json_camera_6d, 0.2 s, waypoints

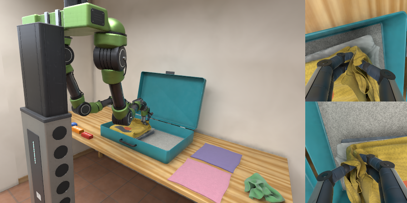R -50 187 1501, 9 90 43, -59 40 -70, 0, tips 0 -6 140, 12 12 145, -12 11 145. L -219 150 1612, 9 90 44, 81 -32 49, 3, tips 0 7 141, 12 -14 146, -12 -12 145. Base. Camera 636, 6 -97 -23
{"right": {"position": [-0.050, 0.187, 1.501], "rotation": [0.802, 0.190, -0.566, -0.590, 0.399, -0.702], "gripper": 0.000, "thumb": [0.000, -0.006, 0.140], "index": [0.012, 0.012, 0.145], "middle": [-0.012, 0.011, 0.145]}, "left": {"position": [-0.219, 0.150, 1.612], "rotation": [-0.579, -0.310, 0.754, 0.811, -0.317, 0.492], "gripper": 0.003, "thumb": [0.000, 0.007, 0.141], "index": [0.012, -0.014, 0.146], "middle": [-0.012, -0.012, 0.145]}, "base": [0.000, 0.000, 0.000]}

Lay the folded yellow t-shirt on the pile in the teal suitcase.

{"right": {"position": [-0.043, 0.197, 1.515], "rotation": [0.802, 0.191, -0.566, -0.593, 0.359, -0.721], "gripper": 0.000, "thumb": [0.000, 0.013, 0.130], "index": [0.012, -0.009, 0.135], "middle": [-0.012, -0.009, 0.135]}, "left": {"position": [-0.213, 0.159, 1.627], "rotation": [-0.578, -0.292, 0.762, 0.814, -0.277, 0.511], "gripper": 0.000, "thumb": [0.000, -0.013, 0.129], "index": [0.012, 0.010, 0.135], "middle": [-0.012, 0.009, 0.135]}, "base": [0.000, 0.000, 0.000]}
